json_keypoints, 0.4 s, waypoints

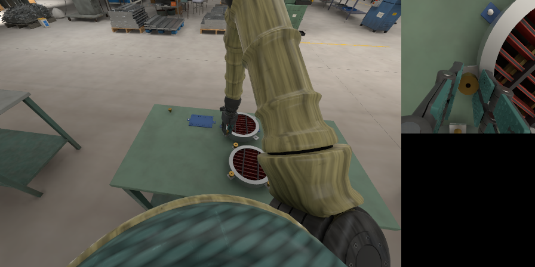R 631 -448 75, 0 0 -100, -16 -99 0, 25. Base. Camera 121 -34 778, 60 -27 -76, -41 -91 0
{"arm": {"points": [631.5, -447.9, 194.8, 634.7, -425.7, 74.8, 627.5, -469.9, 74.8]}, "base": [0.0, 0.0, 0.000]}

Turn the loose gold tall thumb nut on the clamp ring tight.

{"arm": {"points": [631.4, -446.6, 195.4, 648.4, -422.3, 75.3, 613.5, -470.8, 75.5]}, "base": [-0.1, 0.0, 0.000]}
